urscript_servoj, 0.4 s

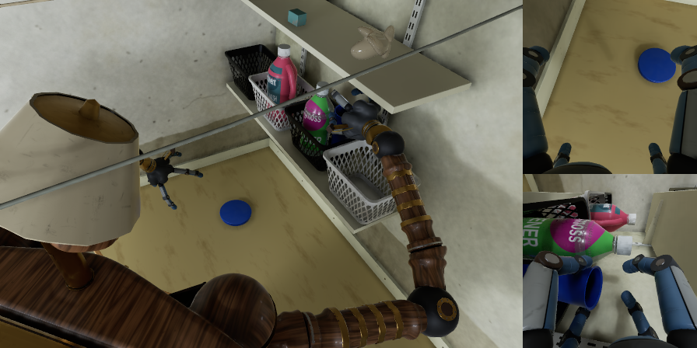R joints 65 81 -67 99 -96 33 -137, 896 -328 731, 85 50 -16, 45 -53 72, 80, tips 0 -55 178, 43 0 176, 0 44 176, -56 4 178. L joints 57 61 -86 79 -110 54 -60, 868 338 187, 48 -33 -81, 10 -90 43, 195, tips 0 129 166, 129 0 166, 0 -129 166, -129 0 166. Torso joints 525. Camera -179 -361 1395, 69 20 -69, 30 -95 2
servoj([1.1335, 1.4105, -1.1614, 1.7259, -1.6813, 0.5776, -2.3856]) # right
rq_move(151) # right
set_thumb([0.000, -0.055, 0.178]) # right
set_index([0.043, 0.000, 0.176]) # right
set_middle([0.000, 0.044, 0.176]) # right
set_ring([-0.056, 0.004, 0.178]) # right
servoj([0.9924, 1.0631, -1.4929, 1.3735, -1.9136, 0.9342, -1.0488]) # left
rq_move(0) # left
set_thumb([0.000, 0.129, 0.166]) # left
set_index([0.129, 0.000, 0.166]) # left
set_middle([0.000, -0.129, 0.166]) # left
set_ring([-0.129, 0.000, 0.166]) # left
set_torso([0.525])

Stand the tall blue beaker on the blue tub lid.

servoj([1.1368, 1.4177, -1.1348, 1.7398, -1.6849, 0.5522, -2.4097]) # right
rq_move(170) # right
set_thumb([0.000, -0.047, 0.177]) # right
set_ring([-0.044, -0.005, 0.176]) # right
set_middle([0.000, -0.129, 0.167]) # left
